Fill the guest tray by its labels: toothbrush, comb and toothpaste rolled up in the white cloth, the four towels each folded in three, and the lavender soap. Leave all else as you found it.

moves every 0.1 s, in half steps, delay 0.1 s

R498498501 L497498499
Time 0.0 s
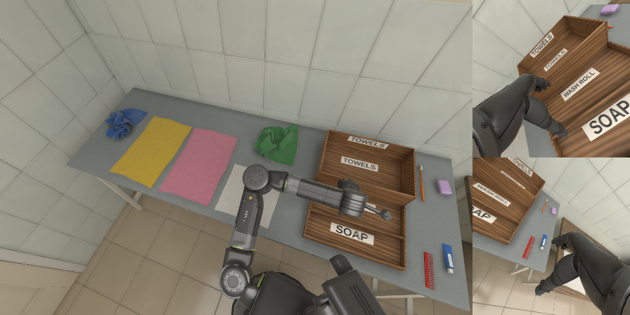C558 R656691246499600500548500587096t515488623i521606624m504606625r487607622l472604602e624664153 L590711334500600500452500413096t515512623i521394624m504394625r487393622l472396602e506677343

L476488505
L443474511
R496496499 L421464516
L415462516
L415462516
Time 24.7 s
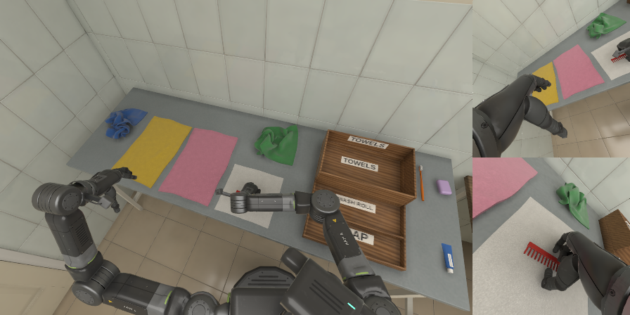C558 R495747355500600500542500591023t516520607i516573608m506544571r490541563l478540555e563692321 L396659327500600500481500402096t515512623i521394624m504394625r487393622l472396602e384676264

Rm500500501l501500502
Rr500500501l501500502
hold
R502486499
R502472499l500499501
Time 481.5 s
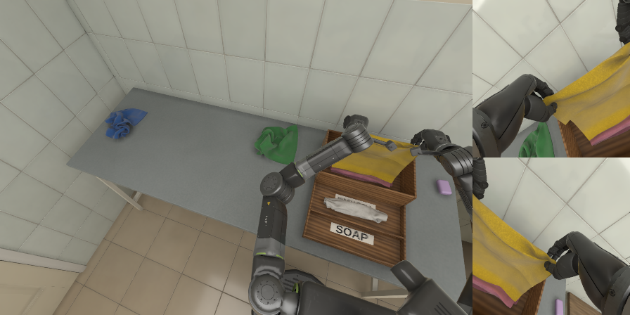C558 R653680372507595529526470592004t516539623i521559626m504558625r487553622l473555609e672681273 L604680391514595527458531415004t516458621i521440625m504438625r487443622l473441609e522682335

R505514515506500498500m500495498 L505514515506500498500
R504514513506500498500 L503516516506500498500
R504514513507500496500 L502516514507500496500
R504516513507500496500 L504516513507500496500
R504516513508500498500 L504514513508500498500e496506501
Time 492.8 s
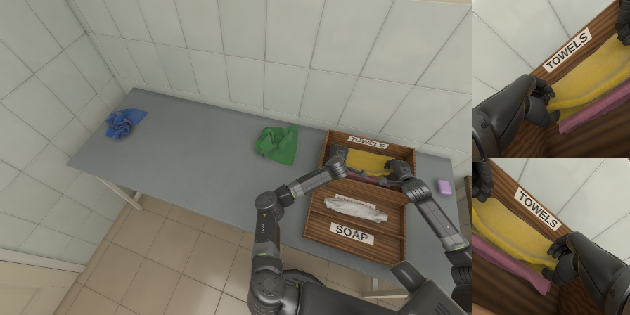C558 R653732374508595530526469592034t515522624i521571625m504571625r487571622l472574610e672708264 L605732394514595527458530414034t515478624i521429625m504428625r487429622l473426609e516710329

R497494497489500505500t500493500i500507500m500507500r500508500l500508500 L496494495489500505500t500508500i500492500m500493500r500492500l500493500
R497494497489500505500t500497500i500503500m500502500r500503500l500503500 L498494494489500504500t500503500i500497500m500497500r500497500l500497500e508482506
R496494495489500504500t500492500i500508500m500507500r500508500l501506500 L496494495489500504500t500508500i500492500m500492500r500492500l500493500
R496490495489500504500t500488500i500511500m500511500r501511500l500509499 L496492495489500504500t500511500i500489500m500489500r500489500l500490499
R496484495492500502500t500486500i500513500m500514500r501513500l500512498 L496486493492500502500t500514500i500487500m500487500r500487500l500488498
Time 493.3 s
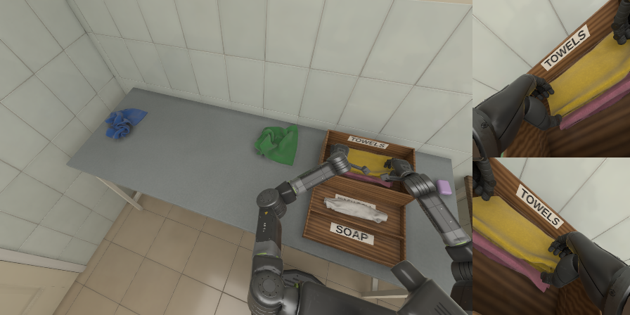C558 R653731372503598518527481595056t515511624i521583625m504583625r487584622l473585610e671705267 L604731392510598516457518412057t515489624i521417625m504417625r487416622l472414609e518706330

R496478495494500502500t500490500 L496478493494500502500t500510500
R496474495496500501500 L496476493
R497474497496500501500 L496476495496500501500
R497476497496500501500e500480508 L496476495495500504500
R496472495496500501500 L496470495
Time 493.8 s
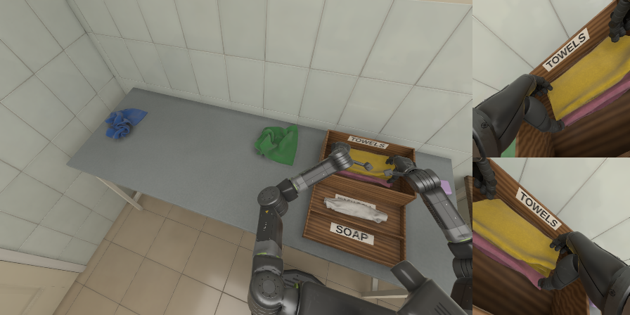C558 R652726372502599515527485595076t515501624i521592625m504592625r488593622l472594608e671702269 L604726391509599512457514411076t515499624i521408625m504408625r487407622l472406608e519703331

R498462492 L495462491
R495454491 L495456489
R495450491 L495450489
R495450491 L495450489
R496450493 L495452489
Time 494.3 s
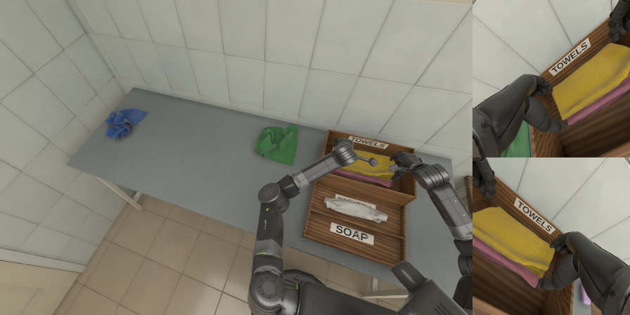C558 R652715370501599514527487595076t515501624i521592625m504593625r488593622l472594608e672696270 L603715389508599511457513411076t515499624i521408625m504408625r487407622l472406608e520698332

R496452493 L495450489
R493450492 L495452489
R495458491 L495458491
R496476495 L496476495
hold
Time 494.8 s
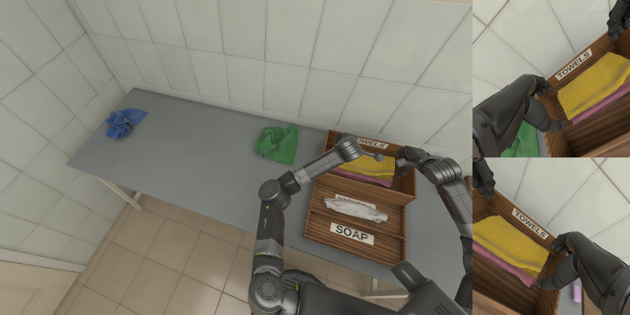C558 R651705368501599514527487595076t515501624i521592625m504593625r488593622l472594608e672692271 L602705387508599511457513411076t515499624i521408625m504408625r487407622l472406607e520693333

hold
hold
R501512502496500501500t500505500i500496500m500495500r500496500l500497501
R502528508494500502500i500498500m500499500r500494500l500495502
R503536510492500502500t500502500i500498500m500498500r500499500l500499500
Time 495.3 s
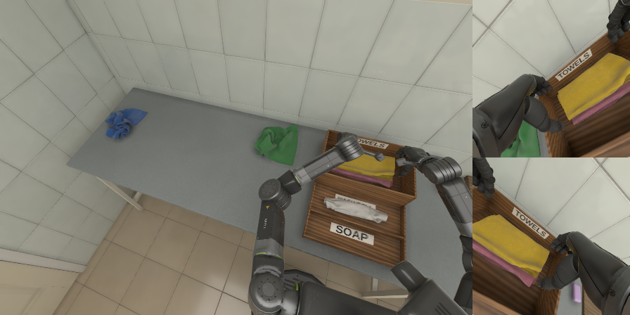C558 R651706369501599512527489596072t515503624i521590625m504590625r488591622l472592608e672692272 L602704387508599511457513411076t515499624i521408625m504408625r487407622l472406607e521693334

R503536510492500502500t500505500i500494500m500495500r500496500l500495501
R503534510495500504500t500505500i500490500m500489500r500495500l500496500
R503534510495500504500t500508500i500488500m500488500r500493500l500495500
R502534508494500502500t500511500i500495500m500489500r500490500l499495499
R502536508492500502500t500511500i500494500m500494500r499488500l499496498e490502509
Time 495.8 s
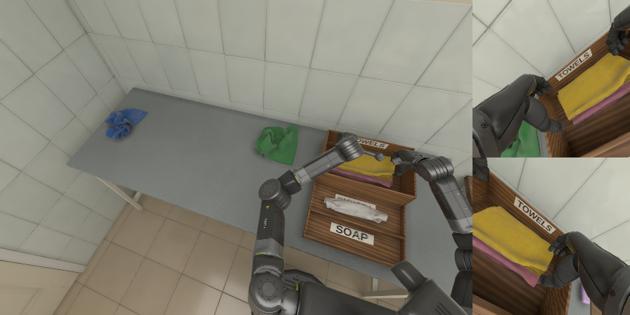C558 R653717372498600505527495596053t515511624i521579625m504579625r488583622l473582611e669695273 L602705387508599511457513411076t515499624i521408625m504408625r487407622l472406607e521693334

R503536510492500502500t500511500i500495500m500495500r500489500
R503532510494500502500t500503500m500495500r500494500l500495499
R499528503t500503500i500495500
R499520496i500498500m500499500l500495500
R496516495t500508499i500496500m500499500l500498500
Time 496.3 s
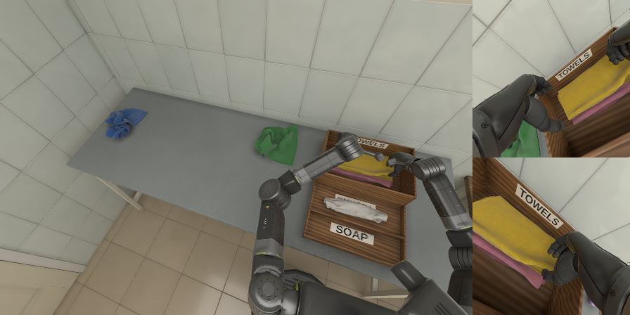C558 R653726373496600500527501596034t515522624i521572625m504571625r488571622l473574609e667697275 L602705387508599511457513411076t515499624i521408625m504408625r487407622l472406607e520693333

R496516495t500501500i500499500
R496518495t500506499i500496499m500497500
R498518494t500498500i500501500m500499500
R498510492i500501500
R495506491m500501500
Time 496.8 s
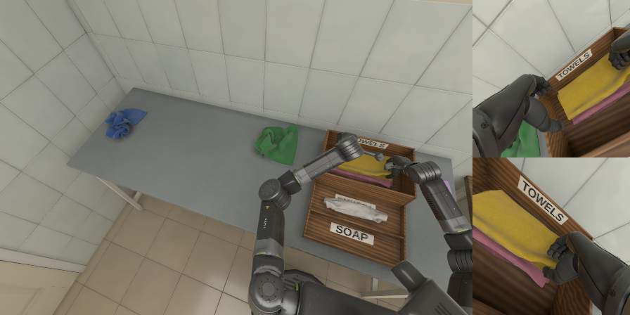C558 R653731372496600500527501596029t515525624i521570625m504570625r488571622l472573609e668700273 L602705387508599511457513411076t515499624i521408625m504408625r487407622l472406608e520693333

R493504490
R495504489
R495504489
R495502489
R495502489
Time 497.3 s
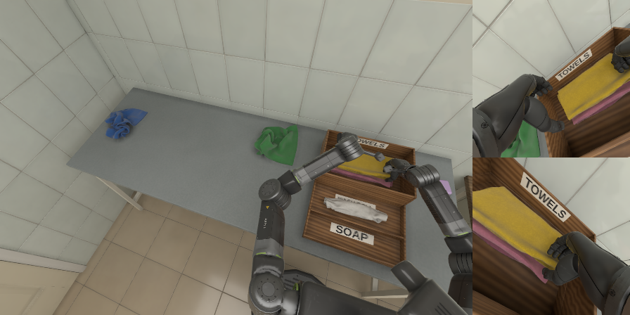C558 R652733370496600501527500596031t515524624i521570625m504570625r488571622l472573609e669701272 L602705387508599511457513411076t515499624i521408625m504408625r487407622l472406607e520693333

R495500489
R495500489
R495500489
R495500489
R495500489
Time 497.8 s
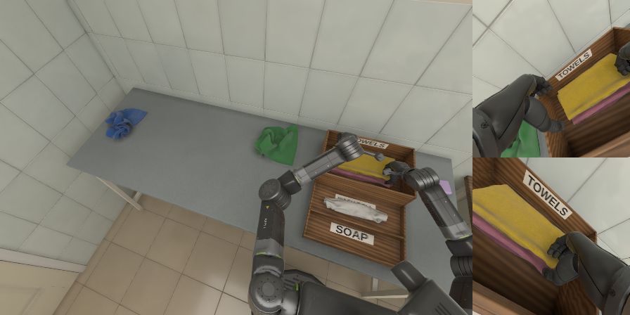C558 R651734367496600500527501596031t515524624i521571625m504570625r488571622l472573609e670702269 L602705387508599511457513411076t515499624i521408625m504408625r487407622l472406607e520693333

R496492493
R497484497
R497478499
R497478499
R497478497
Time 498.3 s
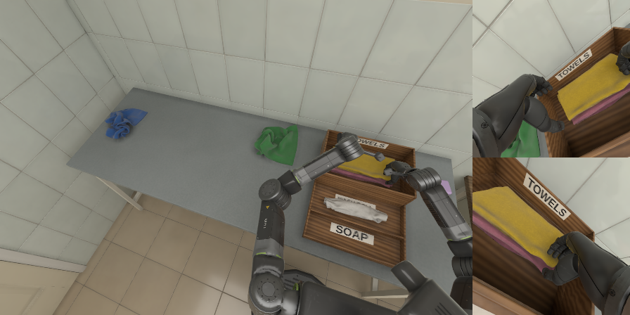C558 R651730367496600501527500596031t515524624i521571625m504570625r488571622l472573609e671701270 L602705387508599511457513411076t515499624i521408625m504408625r487407622l472406607e520693333

R497478497t500498500i500501500m500502500r500501500l500502500
R499464498504500499500
R499450498506500498500t500496500i500503500m500503500r500503500l500503500
R497442499507500496500
R496442499509500495500t500497500i500503500m500503500r500503500l500503500e508474504
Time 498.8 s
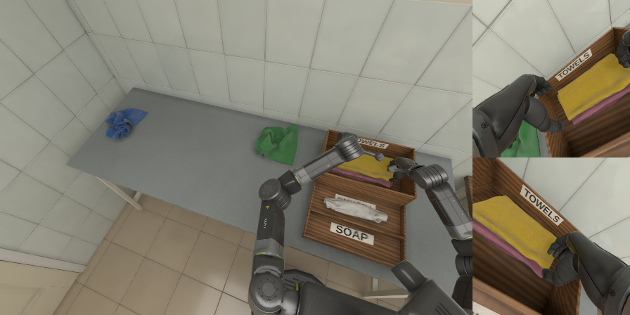C558 R651721366498600504527497596037t515521624i521573625m504573625r488574622l472576609e671698270 L602705387508599511457513411076t515499624i521408625m504408625r487407622l472406608e520693333

R497442499510500497500 Le497494503
R499442498510500497500t500497500i500503500m500503500r500503500l500503500
R499440498509500495500
R497444499507500496500
R497464499506500498500
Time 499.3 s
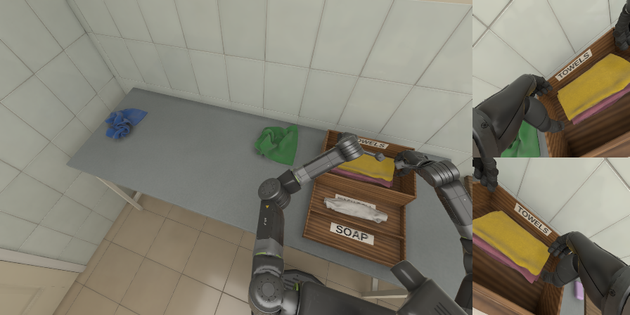C558 R651706367501599512527488596044t515517624i521577625m504577625r488577622l472579609e673692270 L602704387508599511457513411076t515499624i521408625m504408625r487407622l472406608e520692334

hold
hold
hold
hold
R497496499 B500505500
B501515499
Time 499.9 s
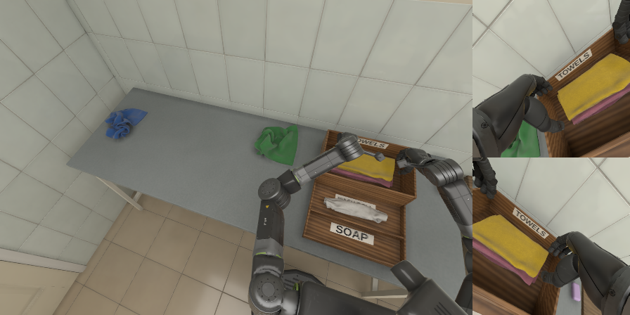C558 R651705367501599513527487595044t515517624i521577625m504577625r488577622l472579609e673691270 L602705387507599511457513411076t515499624i521408625m504408625r487407622l472406607e520692334

B502526498
B503536498
B504545498
B504552497
B505557496
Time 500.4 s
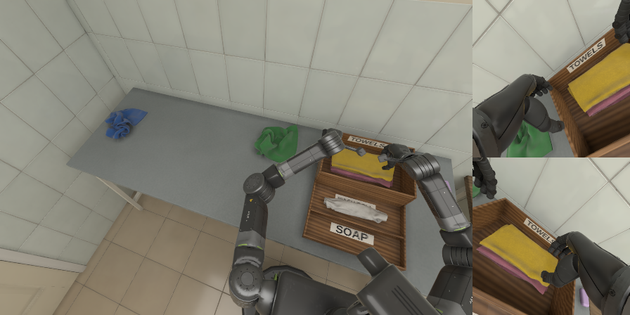C558 R632704375501599513528487595044t515517624i521577625m504577625r488577622l472579609e653691279 L583705396508599511456513411076t515499624i521408625m504408625r487407622l472406607e501692343

B505562496
B505565496
B505567496
B505567496
B505564496
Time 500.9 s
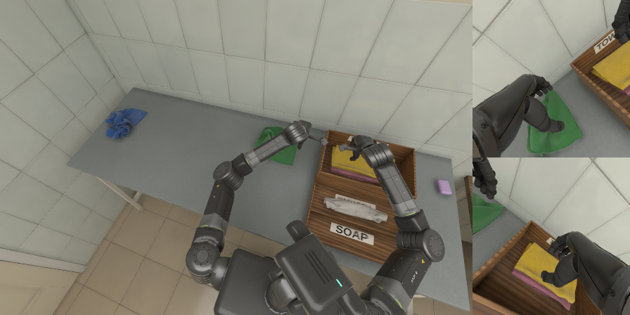C558 R605704386501599513529487595044t515517624i521577625m504577625r488577622l472579609e629691288 L557705408508599511455513412076t515499624i521408625m504408625r487407622l472406607e477692355

B505560496
B505555496
B504548497
B503538498
L503496495500500500500 B502529499
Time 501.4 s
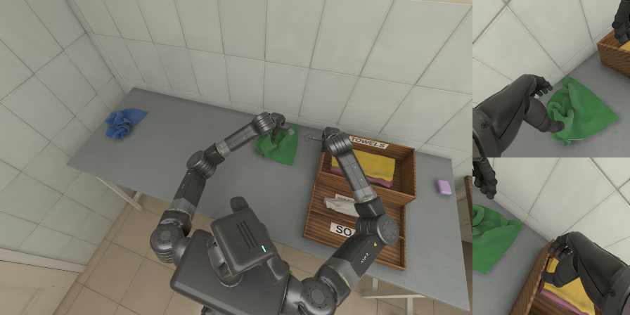C558 R579704398502599513530487594044t515517624i521577625m504577625r488577622l472579609e601691300 L531705420508599510454513412076t515499624i521408625m504408625r487407622l472406607e450692369

B502519499
B501509499
hold
L503498497
hold
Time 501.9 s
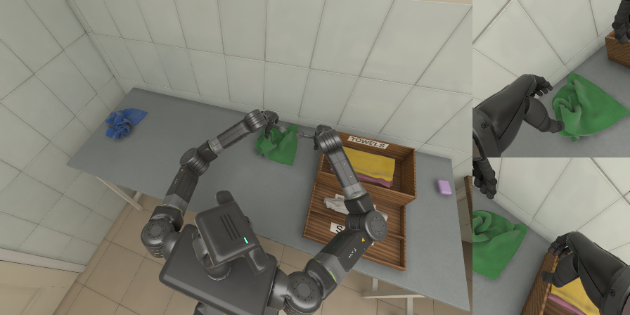C558 R574704400502599513531487594044t515517624i521577625m504577625r488577622l472579609e593691303 L527704422508599510453513412076t515499624i521408625m504408625r487407622l472406607e442692373

hold
hold
R509492501501494497500 L511520488499514503500t500498500i500501500r500503500l500502501
R522488504501488496500 L528540475497528505500t501493500i500503500m500502500r500506500l500505502
R531486505503486495500 L536552468495532506500t500497500r500501500l500502501
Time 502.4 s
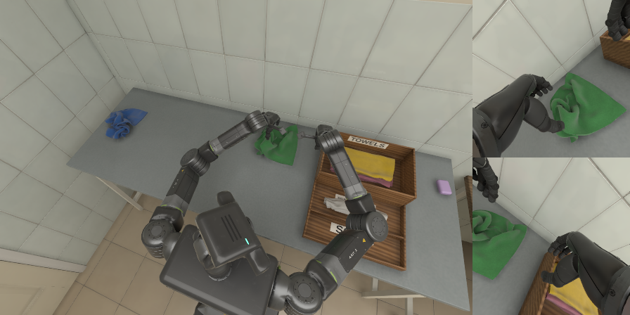C558 R577703401503599514526486595044t515517624i521577625m504577625r488577622l472579609e593691303 L529709420507599508445511417073t515497624i521409625m504408625r487410622l472408608e443694372

R529486506503486495500 L534550468497532503500t500494500i500505500m500505500r500504500l500505501
R526486504503488495500 L532552469497532503500t500495500i500505500m500505500r500504500l500504500
R525484505500488494500 L531550472497532505500i500505500m500505500l500505500
R527484506502486493500 L533550471495534506500t500495500i500505500m500505500r500504500l500504500
R525486505503486495500 L531548472495532504500t500496500i500505500m500505500r500504500
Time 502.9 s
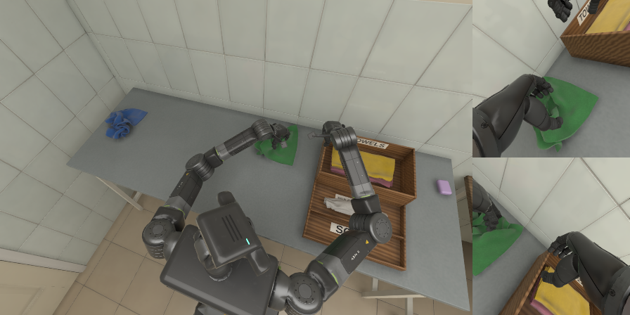C558 R585700403506599515513484598044t515517624i521577625m504577625r488577622l472579609e594689302 L539723412504600503422505437059t515490624i521416625m504415625r487416622l472415609e447700369

R515492502 L528550475497528503500t500499500i500501500m500501500
L523550478499526503500t500494500i500503500m500502500
L520550483501524502500t500499500i500501500m500502500
L516546485500522500500t500495500i500503500m500502500
L509534489498512501500t500502500i499500500
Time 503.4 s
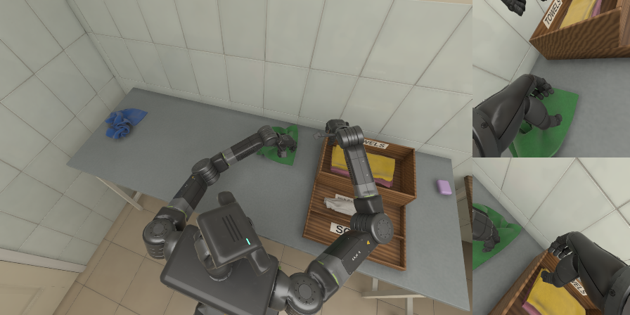C558 R587700404506598516510483598044t515517624i521577625m504577625r488577622l472579609e595688301 L545737407502600501409502458051t515485624i521420625m504419625r487419622l472417609e452704366

R497496499 L503522495500504500500i500499500
L497516499i500499500
L496516499
L498514501
R497498499 L498514501
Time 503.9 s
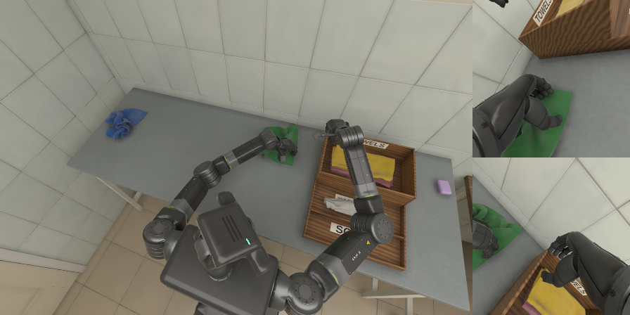C558 R587699404506598516510483598044t515517624i521577625m504577625r488577622l472579609e595688301 L546743406501600501409502459052t515487624i521420625m504419625r487419622l472417609e453707365

L497508499
hold
hold
L496502499t500498500i500502500m500502500r500503500l500502500
L496502501t500494500i500503500m500501500r500506500l500506500
L494502502t501487499i500506500m500503500
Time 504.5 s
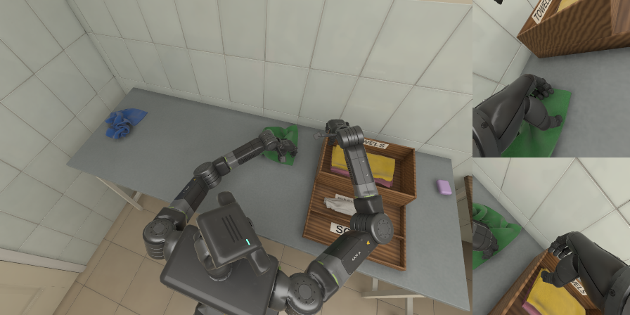C558 R587699403506598516510483598044t515517624i521577625m504577625r488577622l472579609e595688301 L546743407502600501409502459052t515487624i521420625m504420625r487420622l472418609e453707365

L495502504t501481497i500509499m500504499r500504500l500504500
L495502504t501483497i500509499m500506499r500504500l500503500
Lt501488498i500509499m500506500r500505500l500505500
L494500502t500492499i500508499m500506500r500506500l500506500
L494500502t500494499i500507499m500506500r500506500l500506500
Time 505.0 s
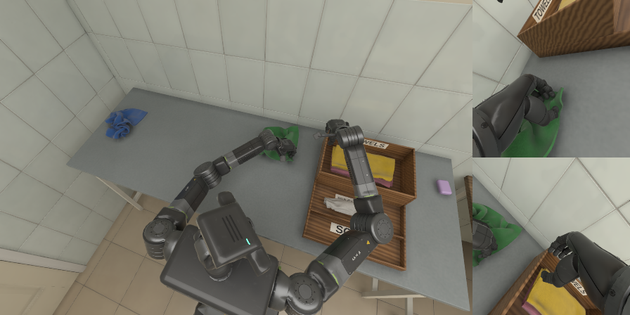C558 R587700404506598516510483598044t515517624i521577625m504577625r488577622l472579609e595688301 L546744408502600501409502459020t516465621i521432624m504428624r487429622l472427609e453707365

L494500502t500495499i500506499m500505500r500505500l500505500
L494500502m500504500r500505500l500505500
L495500504t500499500m500503500r500504500l500504500
L495500504t500498500i500503500m500503500r500504500l500504500
hold
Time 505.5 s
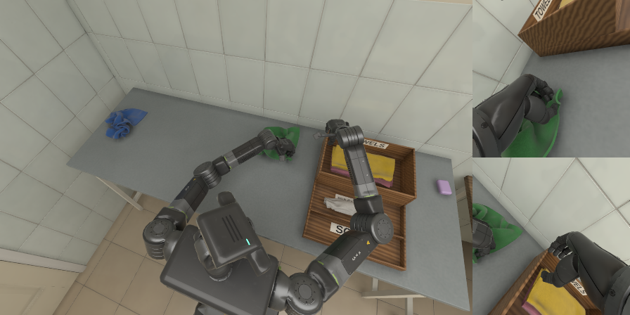C558 R587699403506598516510483598044t515517624i521577625m504577625r488577622l472579609e595688301 L545744408502600501409502459010t516461621i521438623m504434624r487436622l472434609e453707365

L494498502t500497499i500503500m500502500l500502500
L495500504t500495499i500504499m500503500r500502499l500502500
L495500504i500504499r500502500l500502500
Lt500494499i500504499m500502500r500502500l500502500
L494500502t500494498i500505499m500502500r500502500l500502500
